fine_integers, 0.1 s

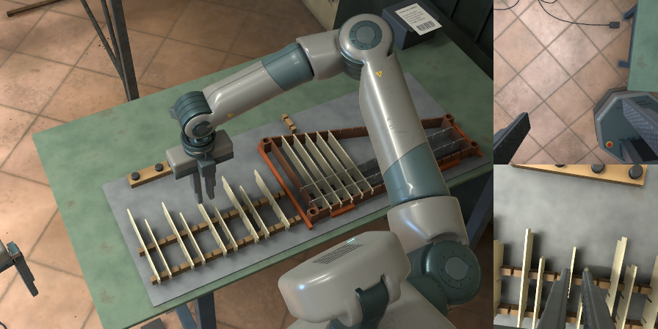R 571 -110 92, 0 -1 -100, -21 -98 1, 16. L 505 365 238, 0 0 -100, 0 -100 0, 128. Base. Camera -139 324 1257, 49 -38 -79, -61 -79 0
57125,-11022,9175,31167,-3274,-30,1589,50520,36499,23812,31410,11,-34,12800,0,0,0

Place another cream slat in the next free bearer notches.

58572,-3362,9183,31234,-3288,18,1589,50514,36501,23785,31411,11,-43,12800,0,-5,5
